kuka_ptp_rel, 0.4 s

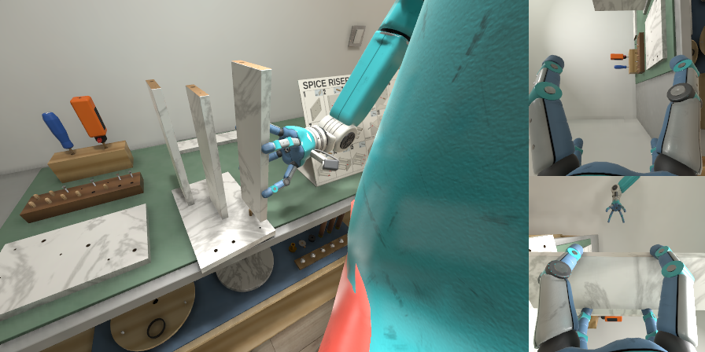R joints 40 83 -108 101 41 67 51, 307 -326 194, 43 90 0, 63 -30 72, 115, tips 0 -66 124, 64 0 124, 0 63 124, -63 0 124. L joints 44 67 -93 80 46 57 66, 476 307 184, 55 -84 0, -58 -38 -72, 126, tips 0 86 115, 86 0 115, 0 -86 115, -86 0 115. Torso joints 620. Base. Head -57 37. Camera 123 -73 389, 43 -67 -60, -84 -54 0

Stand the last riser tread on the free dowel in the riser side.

R: PTP_REL {A1 -0.82, A2 -2.37, A3 -1.28, A4 -2.06, A5 2.37, A6 0.28, A7 -1.95}
R: GRIP(100.9)
